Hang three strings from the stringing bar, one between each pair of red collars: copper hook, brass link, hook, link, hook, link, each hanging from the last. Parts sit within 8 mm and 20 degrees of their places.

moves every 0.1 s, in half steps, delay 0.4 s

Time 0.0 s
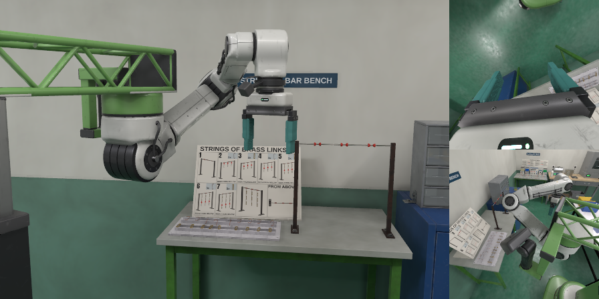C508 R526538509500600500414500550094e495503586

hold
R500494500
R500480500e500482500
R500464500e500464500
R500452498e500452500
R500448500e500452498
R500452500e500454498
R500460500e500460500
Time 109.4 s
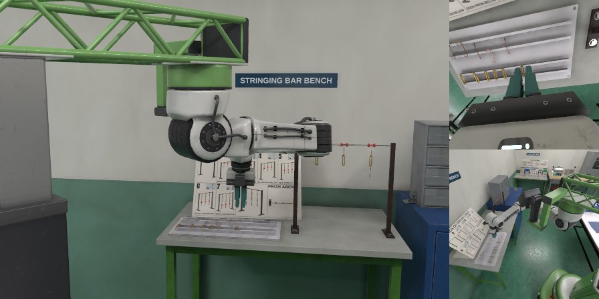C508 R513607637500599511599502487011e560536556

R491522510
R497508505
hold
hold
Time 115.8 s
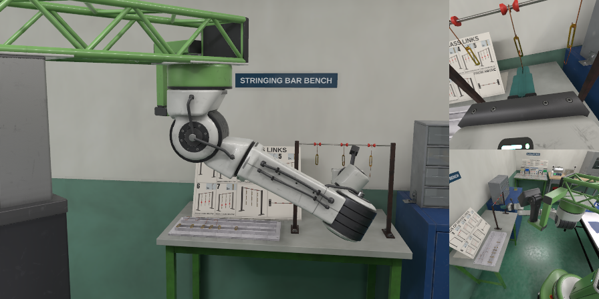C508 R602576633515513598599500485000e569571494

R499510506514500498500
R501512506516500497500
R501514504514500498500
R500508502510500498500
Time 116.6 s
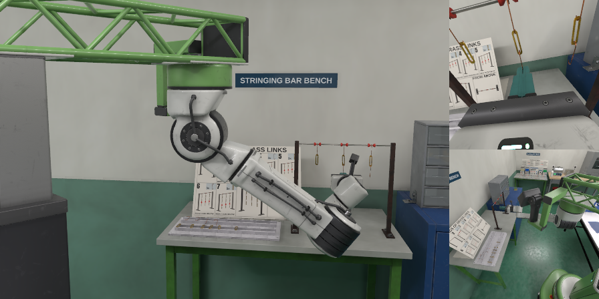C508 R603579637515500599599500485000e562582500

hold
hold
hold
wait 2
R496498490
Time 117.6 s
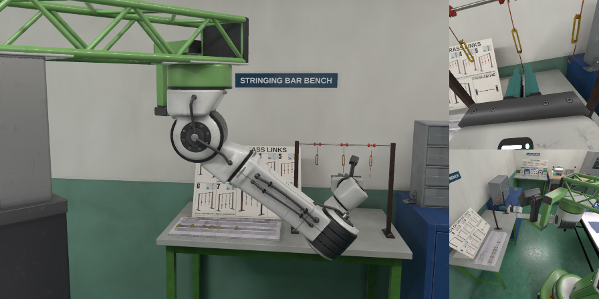C508 R603579637515499599599500485011e561584501

R426512459480500503500e498494439
R412516468472500505490
R401520480467500508500
R403518488463500508500
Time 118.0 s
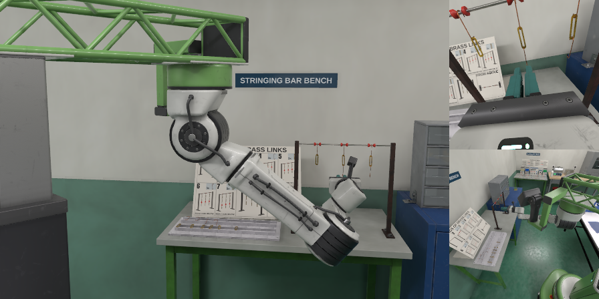C508 R599580630515500599599500485011e559585493

R406518495463500506500
R413518498463500506500
R417520502461502507500e540442546
R421518503461502507500
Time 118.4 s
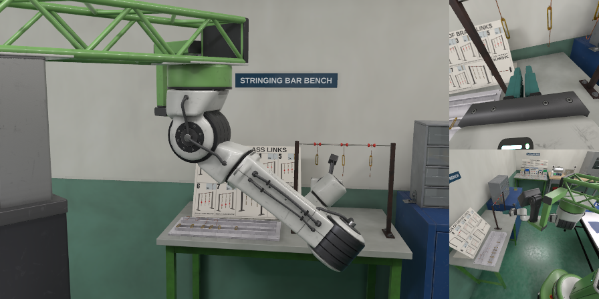C508 R581583623515519597599501485009e560582483

R422518505463500506500
R424518505463500506500
R426518506461500507500
R427518510461500507500
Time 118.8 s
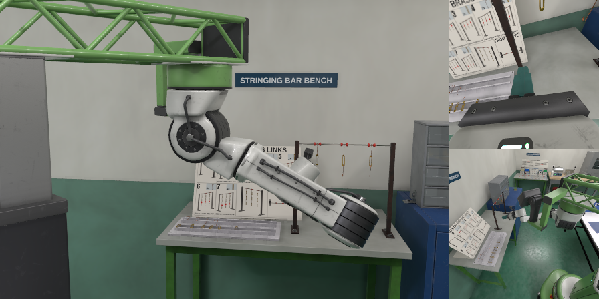C508 R563587623514545588599502483000e568571488

R427518512463502506500
R425520512463502506500
R425520514463502506500
R425522514463500506500
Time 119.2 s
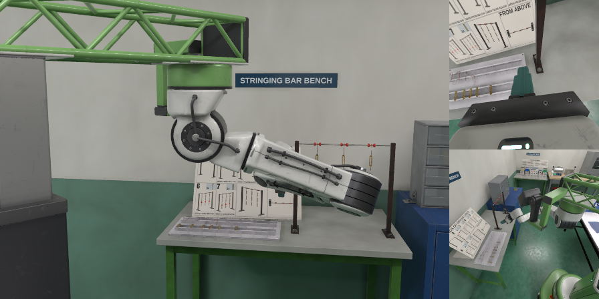C508 R546591624512568572598502482000e575558504

R424524517463500508500
R420526519463502508500
R417528524463502506500
R415532528463500506500
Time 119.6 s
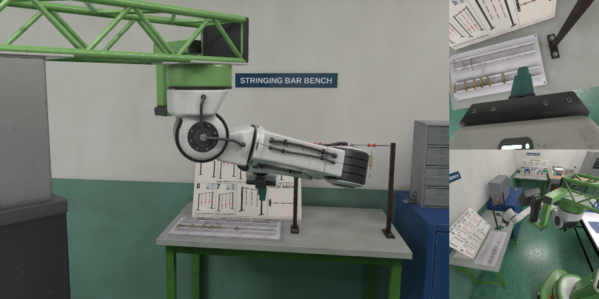C508 R531596627509585551598501481000e574548526

R414538534464500506500
R417542540468502505500
R424542541474500504500
R437542539482500503500
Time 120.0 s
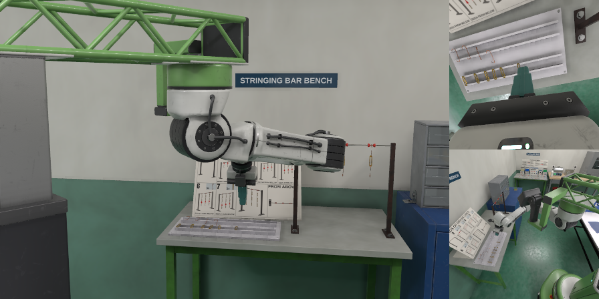C508 R514602631504596526598501480000e565544548

R451540536
R466536530
R481530521
R492522513
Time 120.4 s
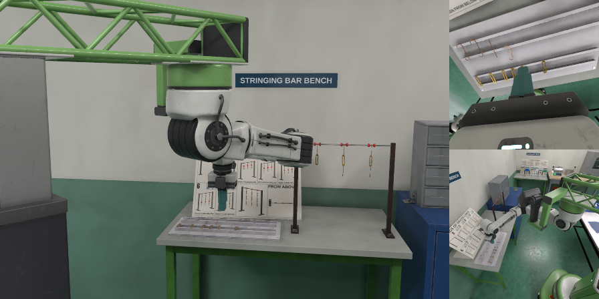C508 R497610639500600503598500479000e547545568

hold
hold
hold
R500508502
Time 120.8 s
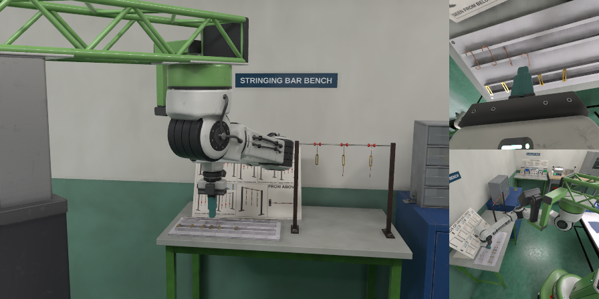C508 R489618645500600499598500479000e537549575

R501514506
R501518506
R501514504
R500512500
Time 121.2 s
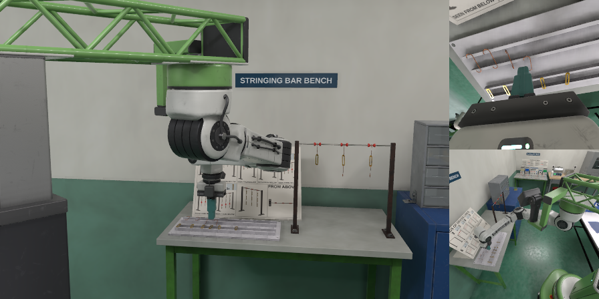C508 R489619646500600499598500479000e536550575

R500508500
R500504502
R501500504
R501498508
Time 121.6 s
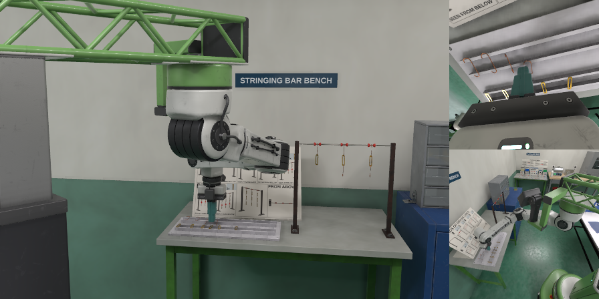C508 R489623647500600499598500479000e535552575

R502498514
R503494516
R505490515
R505482515
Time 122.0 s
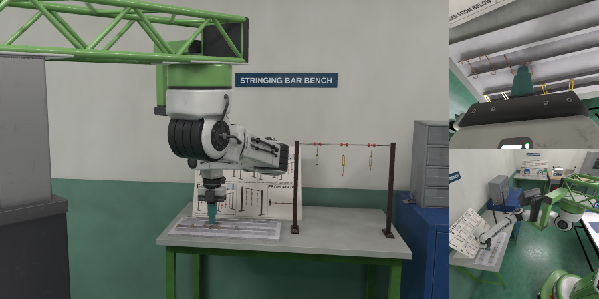C508 R489624647500600499598500479000e534552576

R504476512508500499510e510486498
R513476492518500497500e543488477
R524482472526500496500
R517502467518500497500
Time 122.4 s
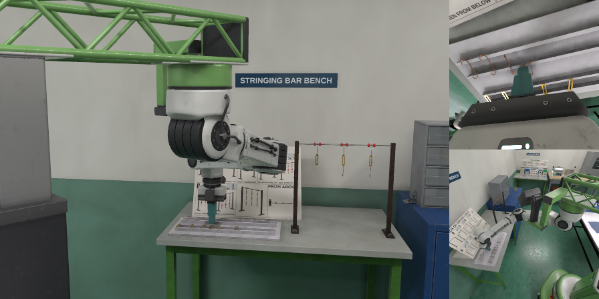C508 R489624647500600497598500479000e533552576

hold
R498500498
hold
hold
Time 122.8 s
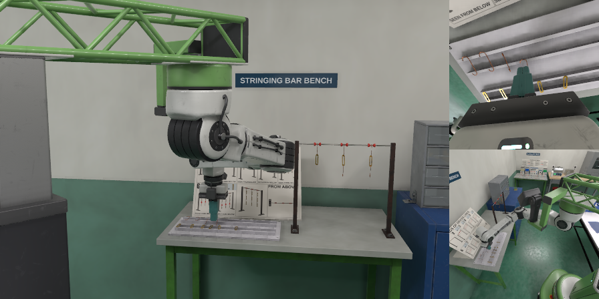C508 R492621645502600506598500479004e540551572

hold
hold
R500498500500498500490
hold
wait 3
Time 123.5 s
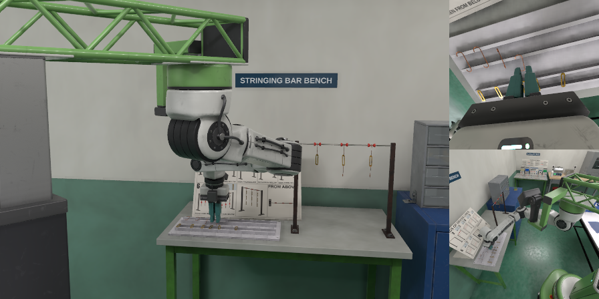C508 R492621643502600509598500479010e543552570

hold
R498500502498502500500
R495500505496502501500
R493500507492500503500
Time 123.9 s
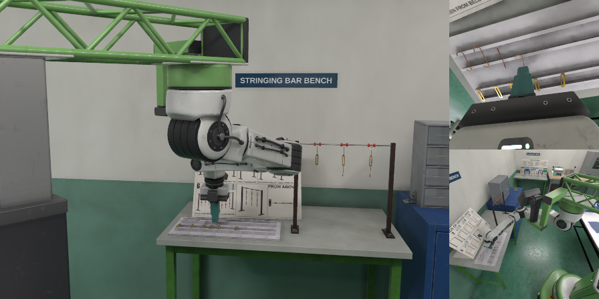C508 R492621643502600509598500480000e543552570

R493500507490500504500
R495500507490500502500
R493500507492500501500
R493502507494500501500
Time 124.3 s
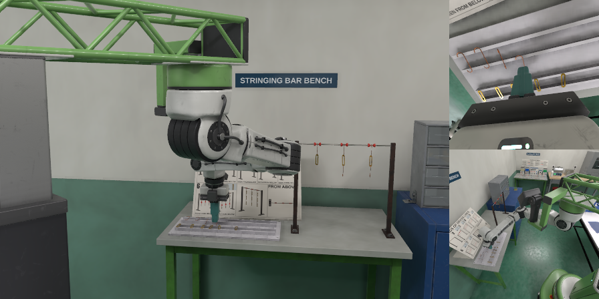C508 R492621644502600508598500479000e542552571

R493504509
R493506507
R497508505
R496506503
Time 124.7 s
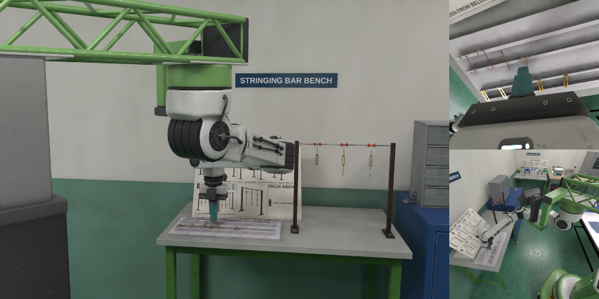C508 R491622646500600501598500479000e538551574

R498502502
R501500504
R501500506
R501500508
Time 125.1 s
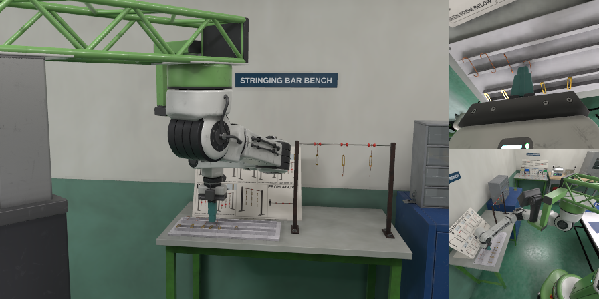C508 R490623647500600500598500479000e535552575

R501500508
R501498508
R501492506
R500486502
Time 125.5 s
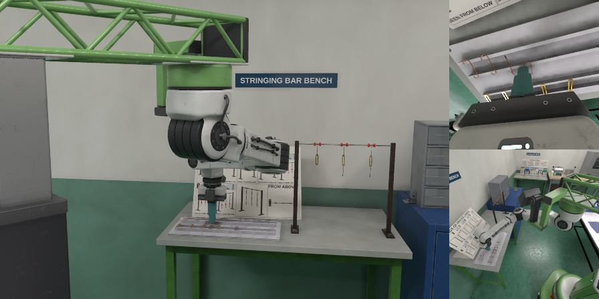C508 R489623648500600500598500480000e534552576

R500482500
R508488487506500499510
R518498463516498497500e557502462
R519504456518498497500
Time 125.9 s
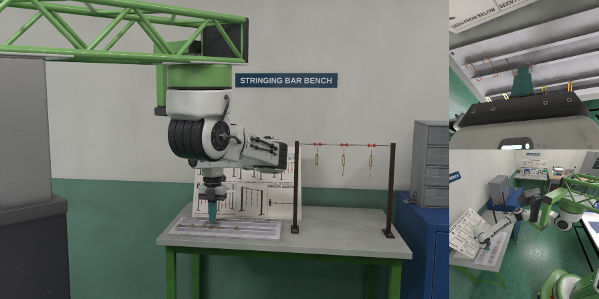C508 R490623650500600500598500479000e533551576

R510502476
R501500494
hold
hold
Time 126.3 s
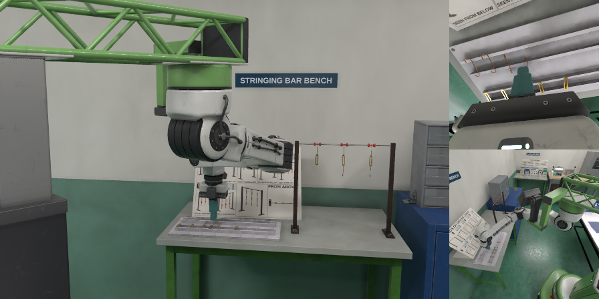C508 R492621646501600505598500480002e539551573

hold
hold
R499500504500500502500
R497502509501500506500
R496504511501500508500
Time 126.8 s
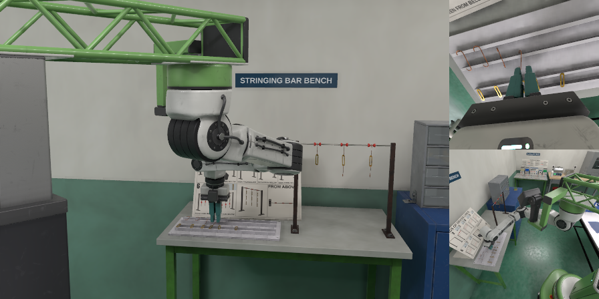C508 R493621643501600510598500480010e543551570

R495504509503500508500
R495504507503500508500
R499506504501500508500
R499508504
R499510504
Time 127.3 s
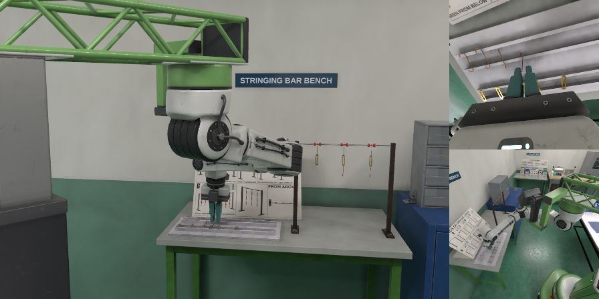C508 R492622645498599510598504480010e543552569

R496510503500500502500
R498510502
R498512502
R498514502500500500490
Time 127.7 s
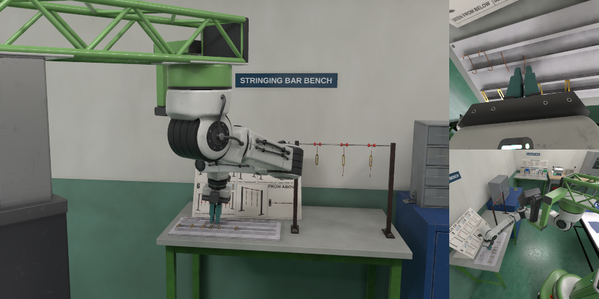C508 R492623646493599511598509480010e543554568

hold
R500500500
hold
hold
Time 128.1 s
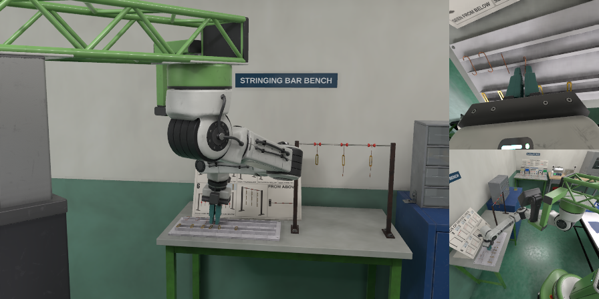C508 R491624646493599512598510480010e543555568

R500496500
R500492502
R501488504
R501486504
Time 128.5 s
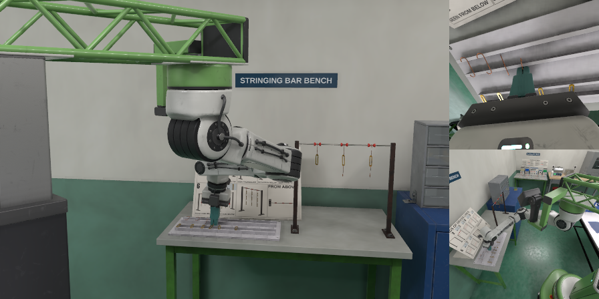C508 R491626647493599512598510481001e542556569

R502480498
R503470491
R506462475502500500500
R510460460506504499500
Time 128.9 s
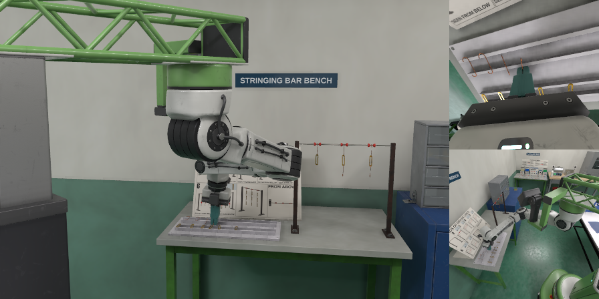C508 R491624647493599512598510480000e542555569

R517462446513510496500e553490455
R520464440521516492500
R522468440527520491500
R523474441529520489500
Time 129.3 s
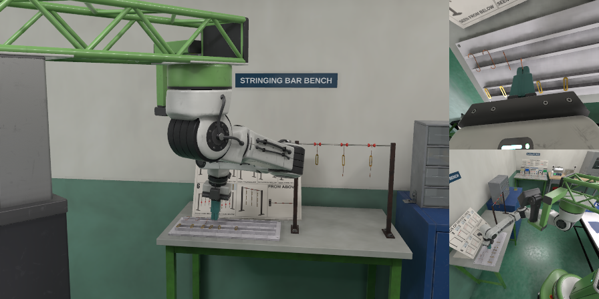C508 R492619645493599512598510481000e545553567

R525478445530520487500
R526478447530518487500
R528478451532516485500
R531478454532514485500
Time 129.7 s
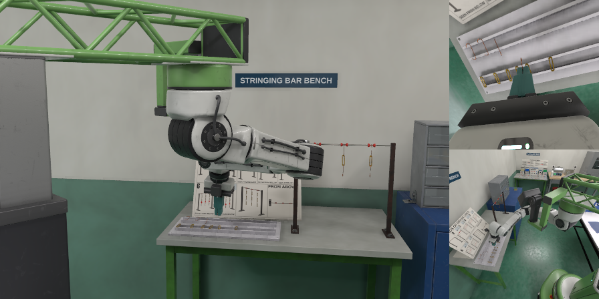C508 R496611633499596527596509472000e557552556

R533480456532512483500
R538480457531508481500
R542478463533504480500
R545476466533500480500
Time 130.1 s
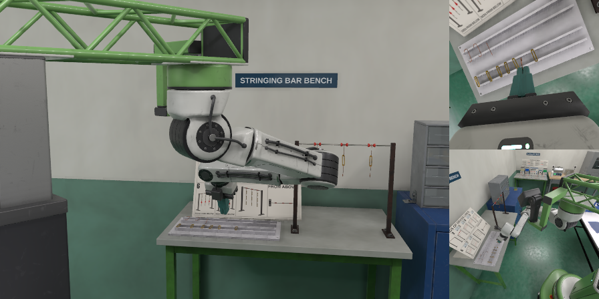C508 R502606622513587547592507461000e563556544

R548476470533496480500
R548476474534492482500
R551476477534488484500
R554476481532484485500
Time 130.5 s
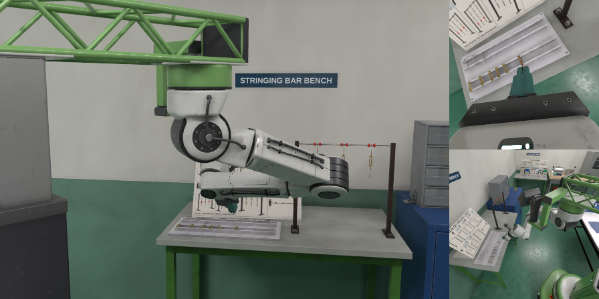C508 R509601613527571565590505457000e568559534

R556476485532482485500
R559474488532480487500
R565472491531480489500
R572470496529478491500
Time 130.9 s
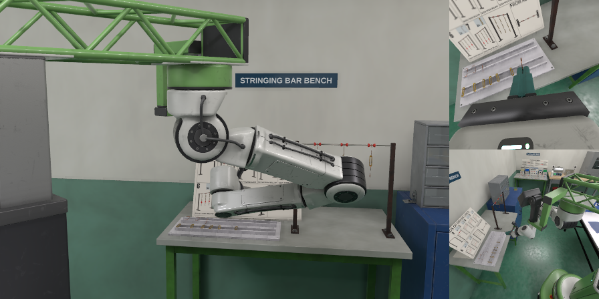C508 R519596607531549581593504463000e574556518

R585466502523482492500
R597464512515488495500e500456437
R600464526508494499500e502456465
R600466538e504462487
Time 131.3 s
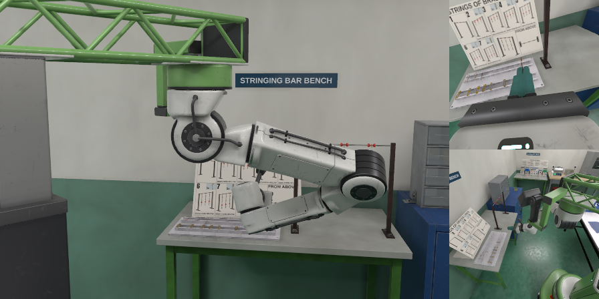C508 R532591604523527594597501476000e578549497

R595468549e503478508
R589472560e506486521
R576476566e506496536
R566480568e505506542
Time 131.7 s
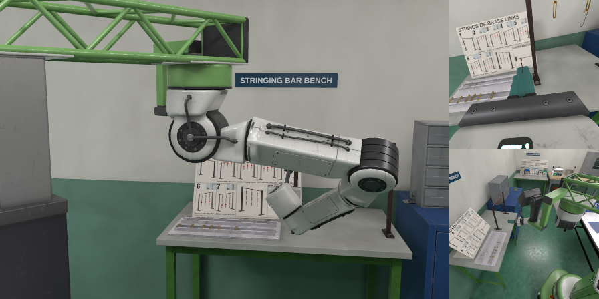C508 R551584606515514598599500485000e578540483

R549486565e504510546
R536492559e502512548
R522494547e501508540
R514496534e501504528
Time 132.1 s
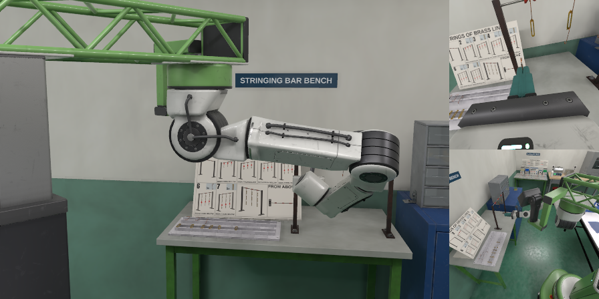C508 R570579618514514598599500486000e579537487

R505498517
hold
R500498500
hold
